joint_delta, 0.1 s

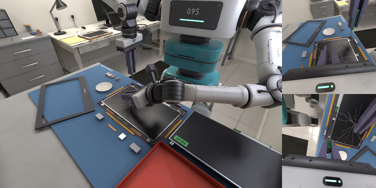R joints 128 51 -126 136 -76 71 167, 313 -202 106, 0 0 -100, 100 -4 0, 13. L joints 56 19 -69 84 -76 52 -56, 441 -141 62, -14 -85 -50, -99 16 0, 14. Torso joints 355. Base. Camera 801 195 443, -65 -46 -61, -56 83 -2

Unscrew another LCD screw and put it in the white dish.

R497500499500496498500487
